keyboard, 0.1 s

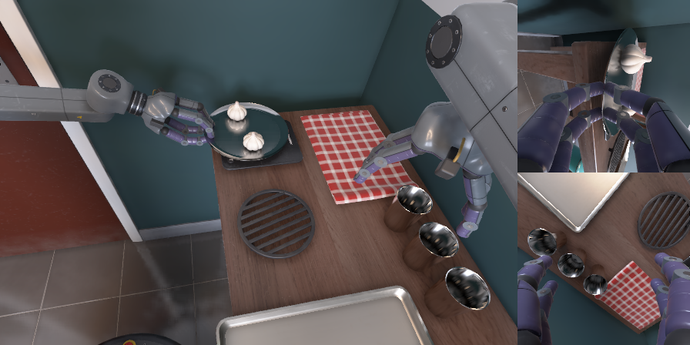R 286 405 293, 0 100 0, -83 0 56, 151, tips 22 -87 176, 22 87 176, -22 87 176, -22 -87 176. L -109 599 623, 86 51 8, 50 -86 5, 0, tips 22 8 175, 22 -7 175, -22 -7 175, -22 8 175. Camera 1478, 5 78 62, 100 -6 0

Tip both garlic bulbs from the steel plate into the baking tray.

L> r4 i1 l2 ring 0 0 1
